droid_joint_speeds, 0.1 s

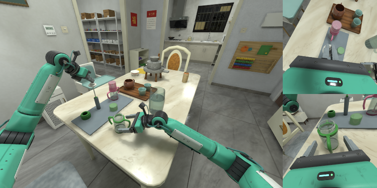R joints 54 19 -64 105 -107 41 -14, 537 161 819, 12 92 -37, 99 -13 0, 92. L joints 61 48 -21 96 -119 95 8, 697 405 1002, 65 -18 -74, -26 -97 0, 7. Torso joints 449. Base. Camera 144 13 1263, 85 11 -52, 13 -99 0

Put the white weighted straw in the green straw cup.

[-0.25, -0.15, 0.03, -0.15, 0.00, -0.45, -0.29, 0.16, 0.04, -0.01, 0.03, 0.42, 0.00, 0.04, 0.23, 0.96, 0.000, 0.000, 0.000, 0.00]
